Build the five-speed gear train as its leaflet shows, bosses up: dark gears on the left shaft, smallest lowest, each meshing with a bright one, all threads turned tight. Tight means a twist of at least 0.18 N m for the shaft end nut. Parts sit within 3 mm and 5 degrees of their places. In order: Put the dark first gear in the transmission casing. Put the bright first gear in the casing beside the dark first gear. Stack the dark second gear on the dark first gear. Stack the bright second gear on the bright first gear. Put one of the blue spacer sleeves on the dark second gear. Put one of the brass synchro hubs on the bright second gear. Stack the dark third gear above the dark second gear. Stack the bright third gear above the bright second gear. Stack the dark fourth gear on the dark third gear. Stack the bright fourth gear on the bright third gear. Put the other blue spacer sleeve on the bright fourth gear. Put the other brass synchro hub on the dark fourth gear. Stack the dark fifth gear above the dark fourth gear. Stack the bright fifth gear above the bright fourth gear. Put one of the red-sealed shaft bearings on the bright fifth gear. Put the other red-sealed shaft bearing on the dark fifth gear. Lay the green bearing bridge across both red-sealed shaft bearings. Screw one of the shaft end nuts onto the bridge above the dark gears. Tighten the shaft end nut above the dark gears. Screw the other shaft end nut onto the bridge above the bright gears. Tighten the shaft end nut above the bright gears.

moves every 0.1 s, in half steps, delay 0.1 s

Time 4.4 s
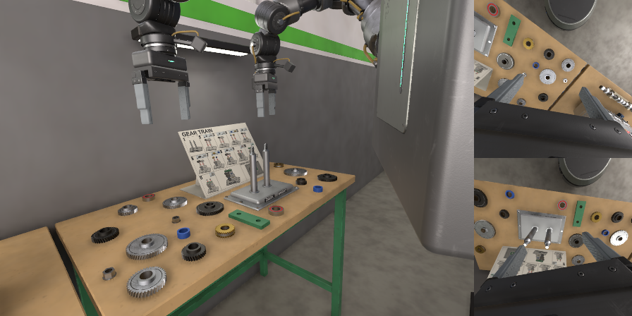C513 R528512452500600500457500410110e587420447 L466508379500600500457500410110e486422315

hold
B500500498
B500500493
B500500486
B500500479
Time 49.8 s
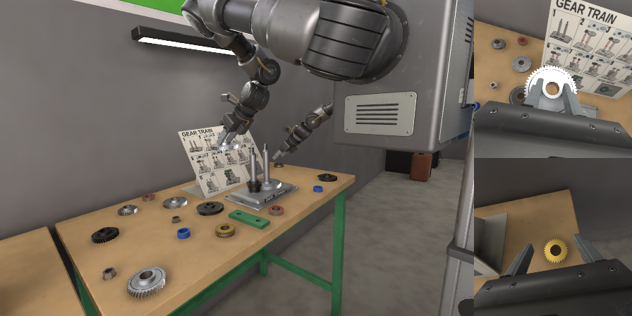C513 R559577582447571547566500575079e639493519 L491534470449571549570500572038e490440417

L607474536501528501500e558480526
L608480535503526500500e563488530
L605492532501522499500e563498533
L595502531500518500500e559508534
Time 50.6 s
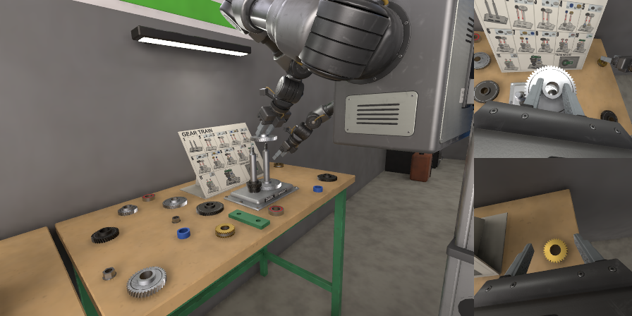C513 R559578582447571547566500575079e639493519 L528532483465571561587500549038e512438429

L501496499
hold
hold
hold
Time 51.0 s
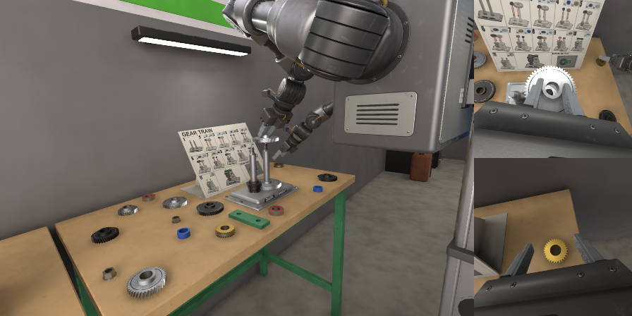C513 R559577582447571547566500575079e639493519 L529532484466571561587500549038e513439430

hold
L500512497501500501500
L501530496
L501546496
L501550499
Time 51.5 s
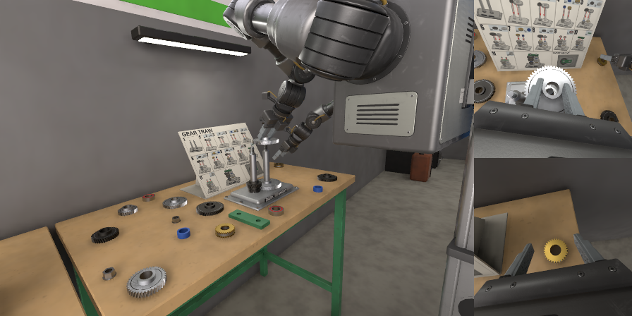C513 R559577581447571547566500575079e639493519 L529535484465571562587500549038e513442431

L500556497e506544520
L501562496e510550521
L503574497e502568521
L501586499e485594519
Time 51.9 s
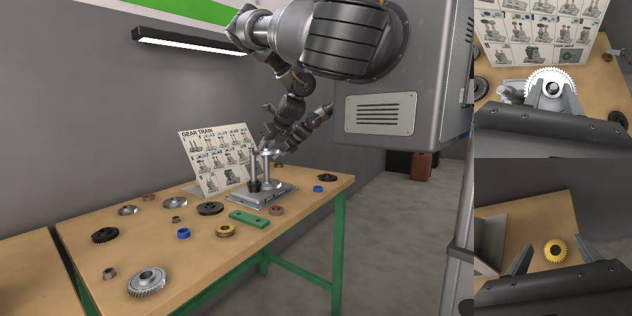C513 R559577581447570547566500575079e639493519 L529547484465571562587500549038e514451435

L501588499
L501584499e482596507
L501570499e482586502
Re500500500 L501558499e480572498
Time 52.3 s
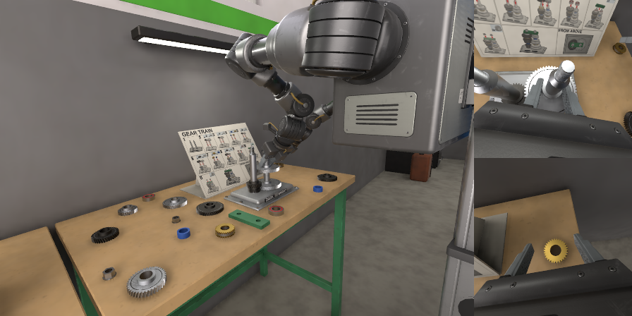C513 R559578582447571547566500575079e639493519 L529564484465571561587500549038e512469438

L501536499e487548496
Re501504501 L501522499e490532496
L501506499
hold
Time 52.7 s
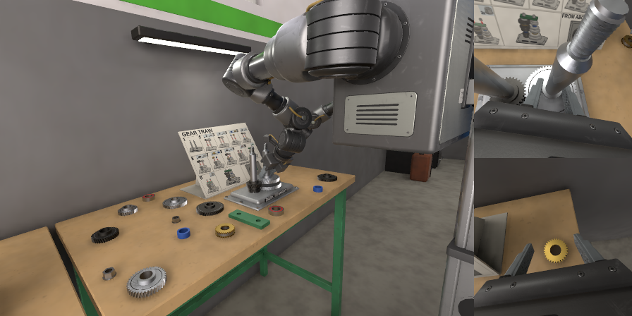C513 R559578582447571547566500575079e640493519 L529574484465571562587500549038e509481438

hold
hold
L501496499
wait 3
L500500500500500500514
hold
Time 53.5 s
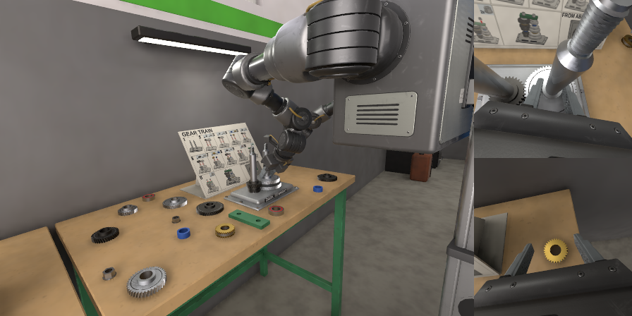C513 R559578582447571547566500575079e640493519 L529574484465571562587500549038e509481438

hold
hold
hold
L505492486
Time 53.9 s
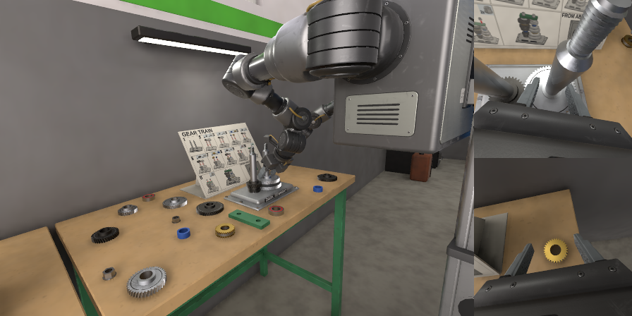C513 R559577581447570547566500575079e640493519 L529574484465571562587500549052e509481438

L514480469
L517468445e531472514
L514462425500502500509e557444519
L487472415501508501500e536446509
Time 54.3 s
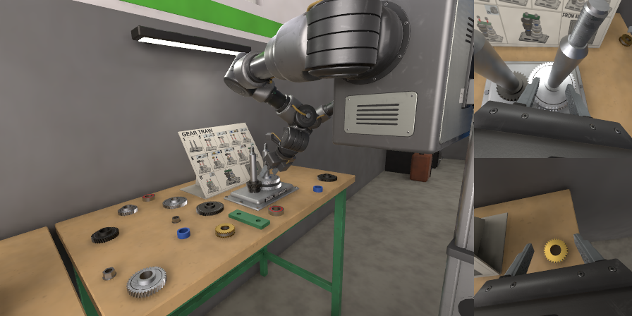C513 R559578581447571547566500575079e640493519 L531570478466571562587500549052e511479439

L455490420501516501500e480474492
L444506443500518500500e439496480
L453510468500518500500e430496474
L467510485500516500500
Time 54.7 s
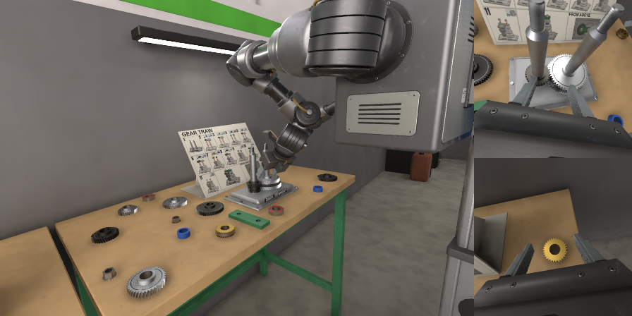C513 R560577581447570547566500575079e640493519 L526567464471570565591500541061e510472438

L476508488501516501500
L476508488501516501500
L474510486500516500500
L471510486501516499500
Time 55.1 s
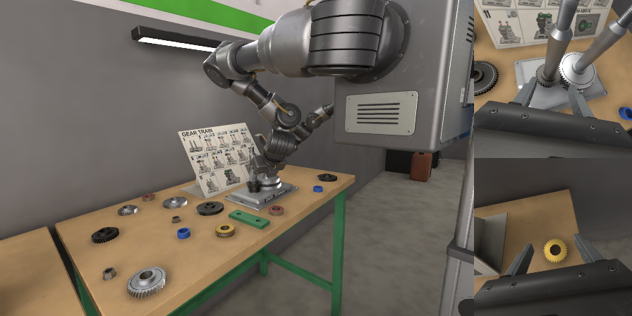C513 R560577582447570547566500575079e639493519 L520569461478569569595500530061e493474430

L473508488501516499500
L463506487504512499500
L452508484506508500500
L436512483507506501500
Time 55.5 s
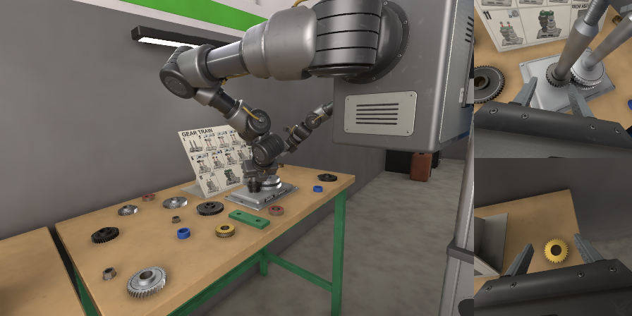C513 R559577581447571547566500575079e639493519 L514572459484569570598500522061e469481408

L430514483507502501500e440562372
L425518480508482500500e460576386
L422518475508458500500e478592401
L426518473507444501500e496592429
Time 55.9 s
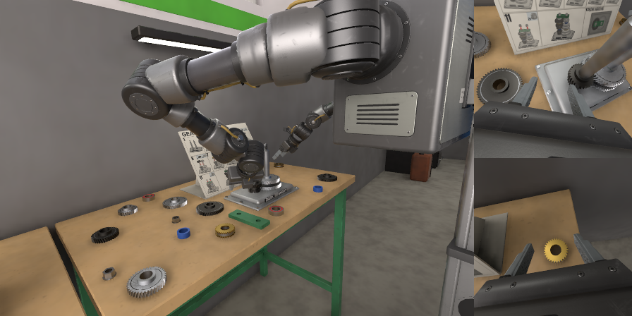C513 R559577581447571547566500575079e640493519 L500575455482566573597500524061e456493384

L436514474506438503500e512596445
L444510477503438503500e523612444
L444508474503436503500e532606453
L443506470503436503500e531580477
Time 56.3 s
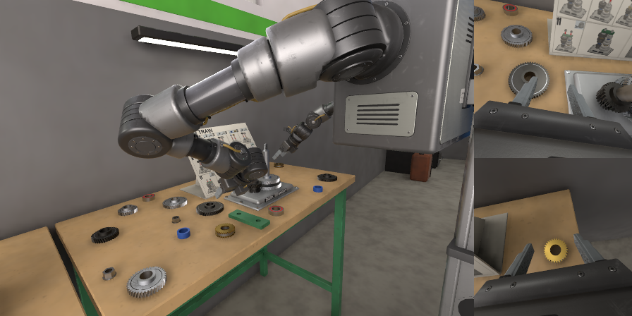C513 R559577582447570547566500575079e640493519 L487578449454563562580500560061e457513370

L440502464504438504500
L430500443503456503500
L418496421501476501500
L416488397
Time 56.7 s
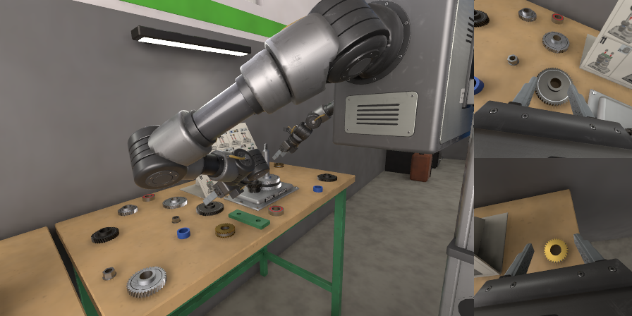C513 R559578582447571547566500575079e640493519 L475579441433562541552500586061e461524364

L430484382
L450482382e459390427
L470486390e467390460
L481498415e477416495
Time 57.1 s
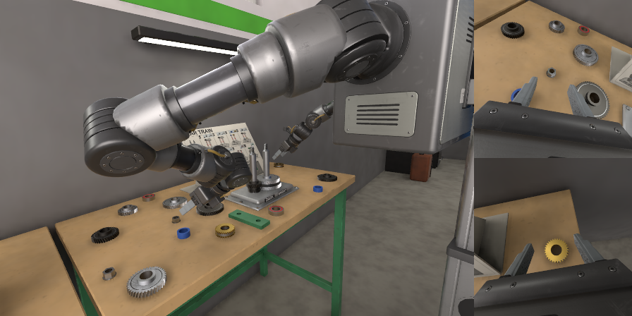C513 R559577581447570547566500575079e640493519 L461577419431561538549500587061e453509346

L486512439e488452516
L491514466e495482517
Le497498506
hold
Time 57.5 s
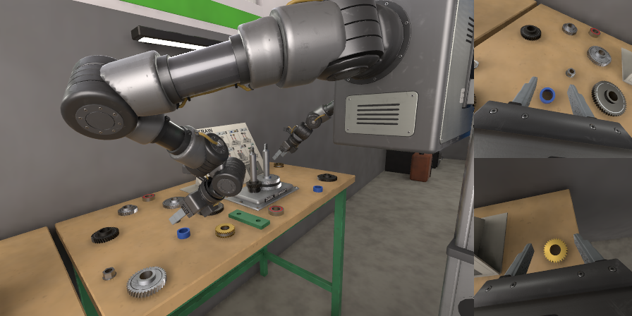C513 R559578582447571547566500575079e640493519 L458577407431561539549500587061e450496347

hold
hold
L500514500e500510517
L500528500500500500489e504516537
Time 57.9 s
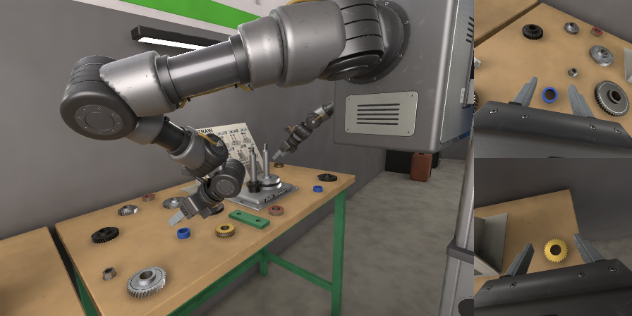C513 R559577581447570547566500575079e640493519 L458577406431562538549500587061e450496347

L500542503e505522564
L500548503e508522575
L499544501e510518571
L499534499e509514554
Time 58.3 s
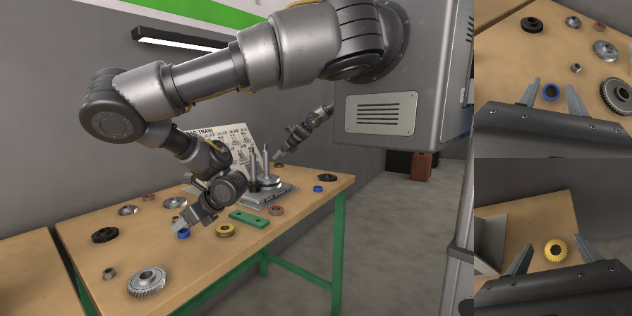C513 R559577581447571547566500575079e639493519 L458584407431562539549500587050e451500358

L499518499
hold
hold
L499500499
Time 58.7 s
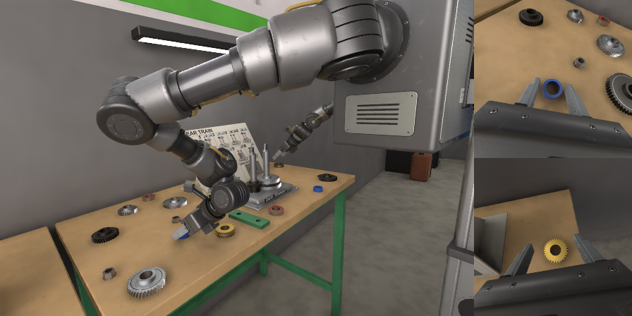C513 R559577581447570547566500575079e640493519 L458589407431562538549500587050e453501365

hold
hold
L500500500500500500460
L500500500500500500460
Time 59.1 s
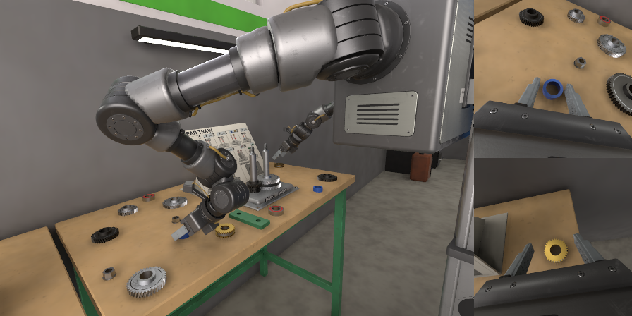C513 R559577581447571547566500575079e640493519 L457589407431562538549500587050e453501365

L500500500500500500460
L500500500500500500464
hold
hold
L500490500
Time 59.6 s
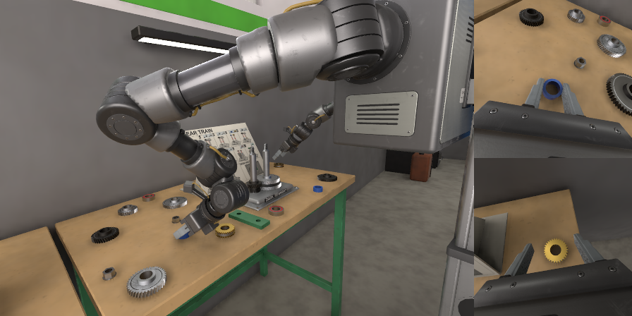C513 R559577581447570547566500575079e640493519 L457589407431562538549500587035e453501365

L501470499
L503448500
L504426499
L501418501
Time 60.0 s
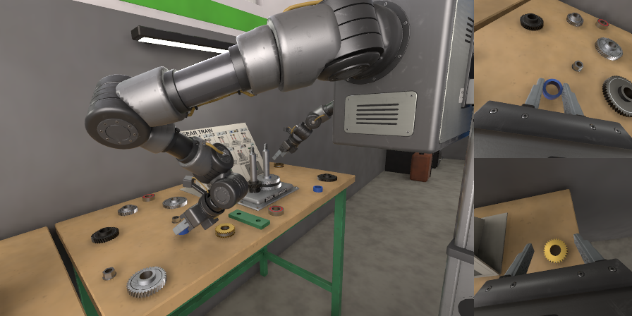C513 R559578582447571547566500575079e640493519 L457584407431562538548500588035e452502353

L497426514501504501500
L495446531501506501500
L491474547501510501500
L490496554503514500500e492486534
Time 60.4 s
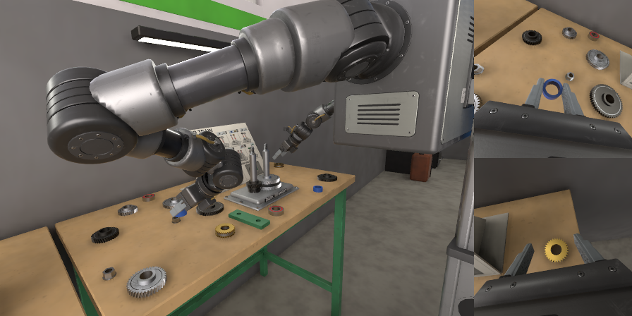C513 R559577581447570547566500575079e640493519 L457571408431562538549501587035e453503332

L491506561503516500500e482460577
L498510557501514499500e479430599
L498508545499512499500e481418604
L496504538497514500500e493426585
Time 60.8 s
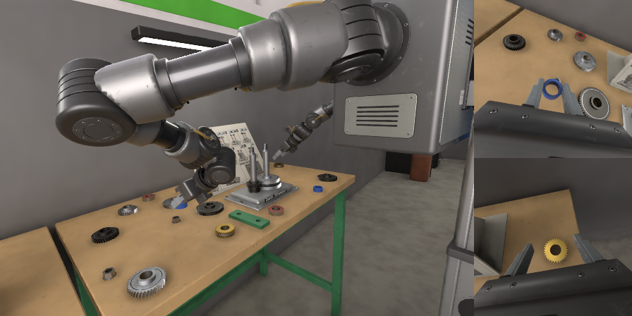C513 R559577581447571547566500575079e640493519 L455571420436561546557499582035e450496344

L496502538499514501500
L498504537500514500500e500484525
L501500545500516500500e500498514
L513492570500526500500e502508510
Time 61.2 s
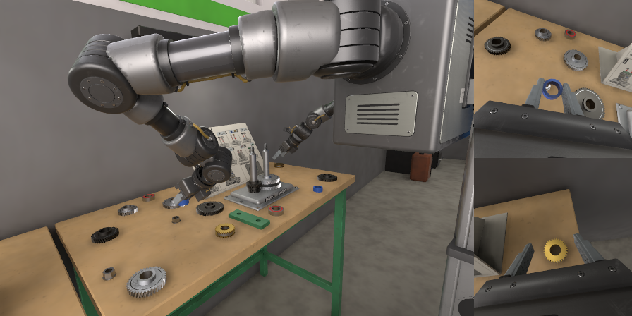C513 R559578581447571547566500575079e640493519 L455572428440562551565500576035e449486357

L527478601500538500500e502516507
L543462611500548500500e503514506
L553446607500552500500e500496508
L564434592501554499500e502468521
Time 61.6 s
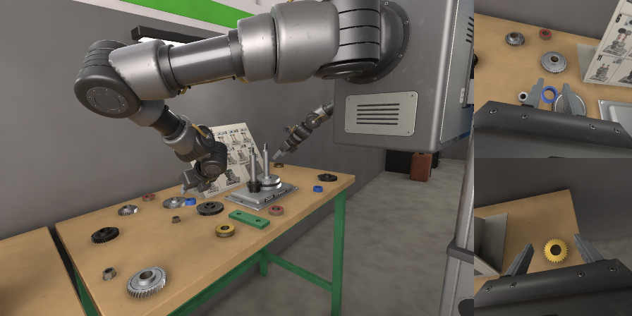C513 R559577581447571547566500575079e640493519 L459569445453562563580501560034e450488359

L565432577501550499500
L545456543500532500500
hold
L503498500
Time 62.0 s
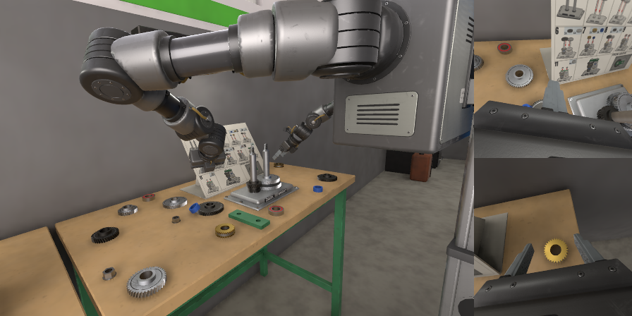C513 R559577581447570547566500575079e640493519 L470557460474562574595500533000e450482363

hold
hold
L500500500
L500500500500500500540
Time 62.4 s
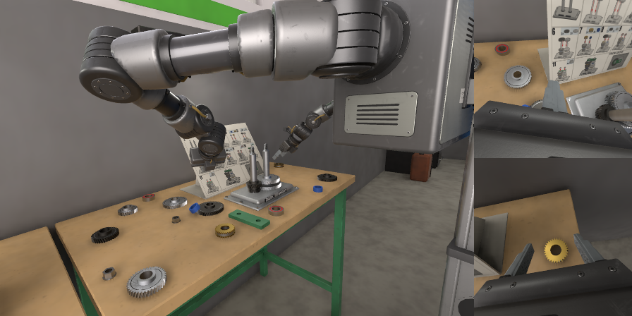C513 R559577581447571547566500575079e640493519 L470557460475562574595500532000e450482363

L499506496496492499540
L496512490493482496540
L495518485487470493540
L494522480483458492540
